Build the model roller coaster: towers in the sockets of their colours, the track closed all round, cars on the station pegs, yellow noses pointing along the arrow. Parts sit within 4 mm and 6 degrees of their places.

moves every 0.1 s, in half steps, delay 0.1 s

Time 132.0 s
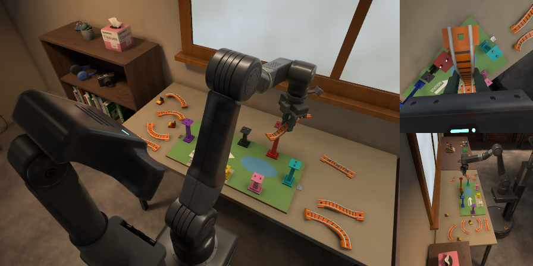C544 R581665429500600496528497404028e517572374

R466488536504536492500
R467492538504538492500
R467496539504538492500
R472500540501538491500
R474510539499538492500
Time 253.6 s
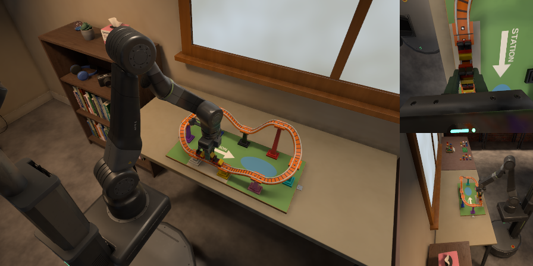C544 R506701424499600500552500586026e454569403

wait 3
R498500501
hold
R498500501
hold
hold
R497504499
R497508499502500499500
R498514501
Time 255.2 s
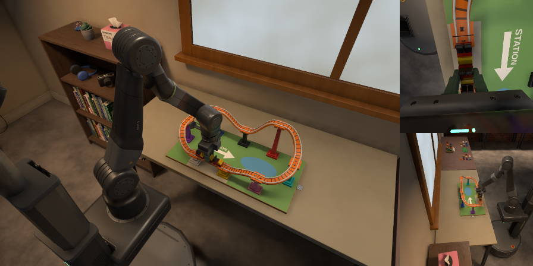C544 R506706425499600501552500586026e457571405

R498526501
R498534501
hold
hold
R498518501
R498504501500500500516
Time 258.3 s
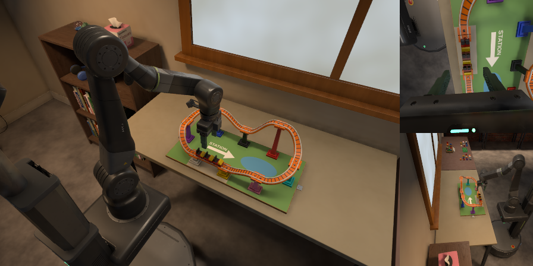C544 R506679425500600500552500586069e440564391

done
